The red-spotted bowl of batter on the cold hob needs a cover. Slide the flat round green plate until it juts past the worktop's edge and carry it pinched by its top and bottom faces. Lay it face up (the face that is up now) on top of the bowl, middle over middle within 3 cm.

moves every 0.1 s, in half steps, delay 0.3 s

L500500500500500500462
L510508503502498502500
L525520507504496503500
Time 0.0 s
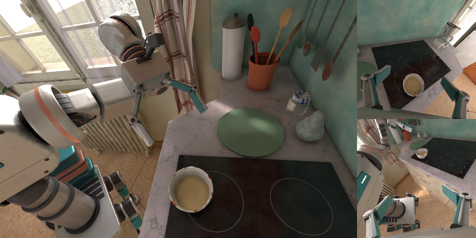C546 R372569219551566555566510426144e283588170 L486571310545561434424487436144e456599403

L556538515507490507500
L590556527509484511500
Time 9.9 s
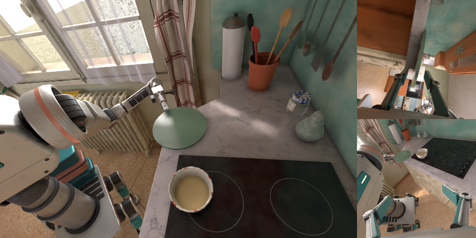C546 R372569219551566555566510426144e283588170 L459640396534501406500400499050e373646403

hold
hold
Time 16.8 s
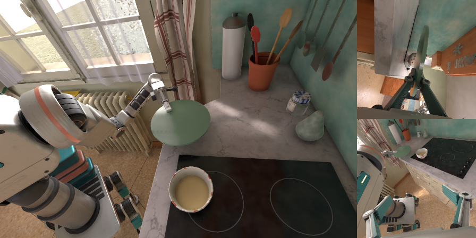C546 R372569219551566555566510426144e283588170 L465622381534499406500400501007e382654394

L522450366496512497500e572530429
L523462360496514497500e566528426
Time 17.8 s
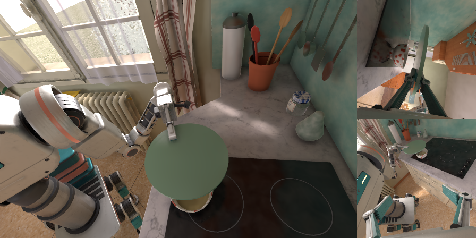C546 R372569219551566555566510426144e283588170 L475609329518498402499400502007e404665369

L500550480e468506488
L497534494e477504493
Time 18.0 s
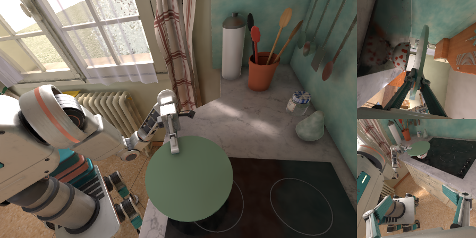C546 R372569219551566555566510426144e283588170 L476613319514498401499400502007e404666364

Le489502493
hold
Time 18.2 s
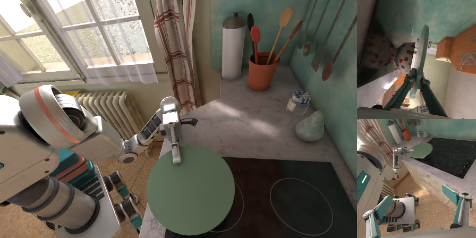C546 R372569219551566555566510426144e283588170 L476618315512498401499400502007e402667361

hold
L500502500
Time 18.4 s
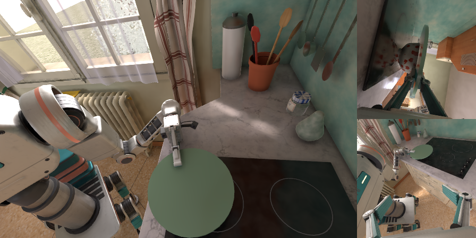C546 R372569219551566555566510426144e283588170 L476621315512498401499400502007e399667361

hold
hold
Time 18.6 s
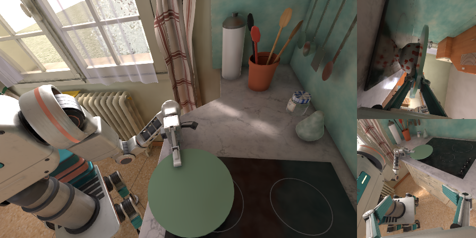C546 R372569219551566555566510426144e283588170 L476621315512497401499400503007e399667361

L500504500500500502532
hold
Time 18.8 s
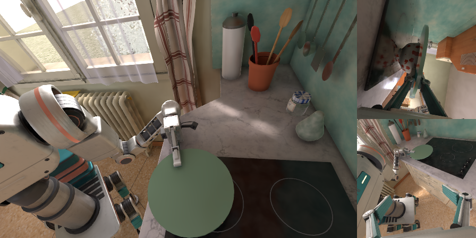C546 R372569219551566555566510426144e283588170 L476621315512497401499400503007e399667361

hold
L502502500500500500500
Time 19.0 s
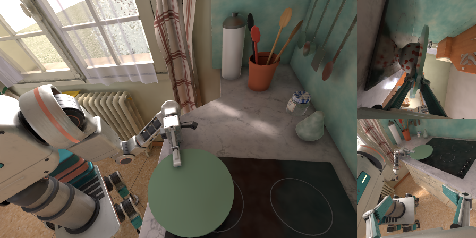C546 R371569219551566555566510426144e283588170 L476621315512497401499400503007e399667361

L502500500
hold
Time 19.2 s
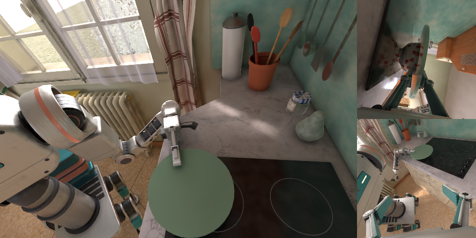C546 R372569219551566555566510426144e283588170 L476621315512497401499400503036e399667361

L499500512
L496500533
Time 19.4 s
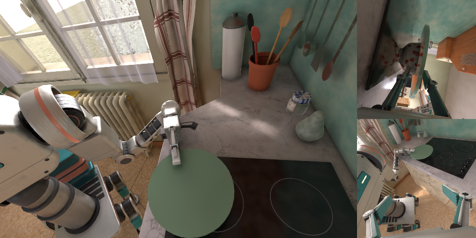C546 R371569219551566555566510426144e283588170 L476621315512497401499400503040e398667361

L491498561
L485494590e492486553
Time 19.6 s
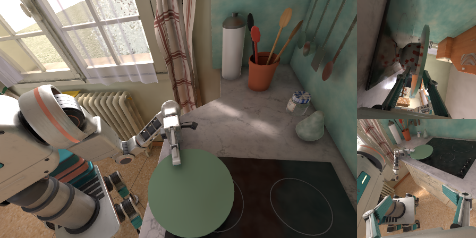C546 R371569219551566555566510426144e283588170 L476621315512497401499400503040e398667361

L482488605e496482563
L483480611e498480567
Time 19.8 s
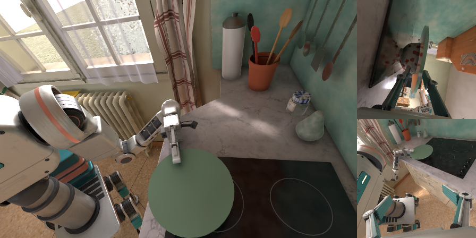C546 R372569219551566555566510426144e283588170 L476622317512497401499400503040e398667362

L484474597e502480564
L487474574e504482550
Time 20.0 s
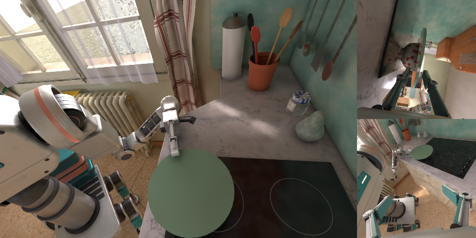C546 R371569219551566555566510426144e283588170 L474621325512497401499400503040e398666366

L492482547e504488532
L497490525
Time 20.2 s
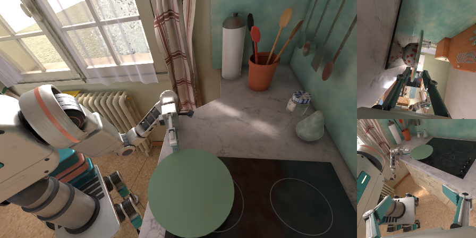C546 R372569219551566555566510426144e283588170 L473620334512497401499400502040e397665371

hold
hold
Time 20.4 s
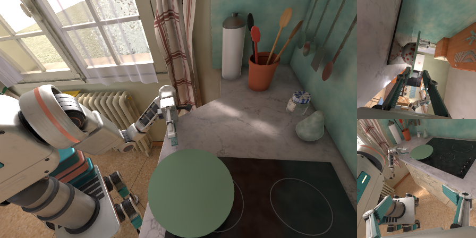C546 R372569219551566555566510426144e283588170 L472617340512498401499400502040e397663376

hold
hold
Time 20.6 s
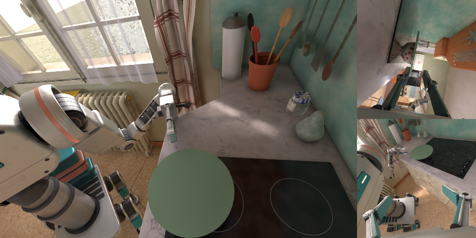C546 R372569219551566555566510426144e283588170 L471617342512497401499400502040e397663378

hold
hold
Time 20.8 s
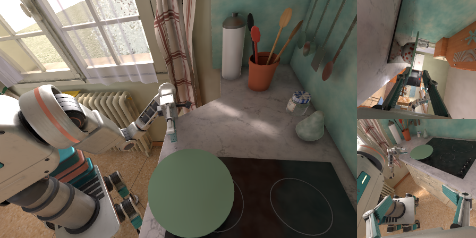C546 R372569219551566555566510426144e283588170 L471617342512497401499400503040e398662378

hold
hold
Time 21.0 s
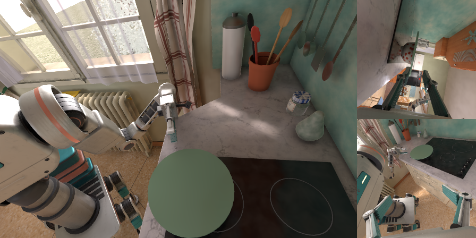C546 R372569219551566555566510426144e283588170 L471617342512497401499400503040e398662378

hold
hold
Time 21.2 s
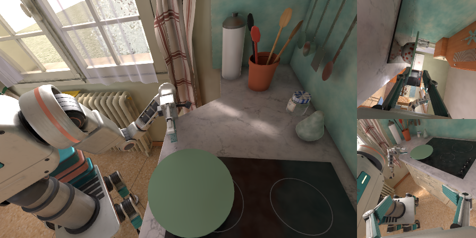C546 R372569219551566555566510426144e283588170 L472617342512497401499400503040e398662378

hold
hold
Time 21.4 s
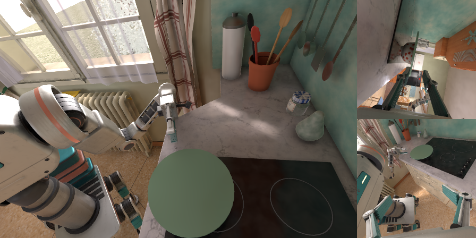C546 R372569219551566555566510426144e283588170 L472617342512497401499400503040e398662378

done
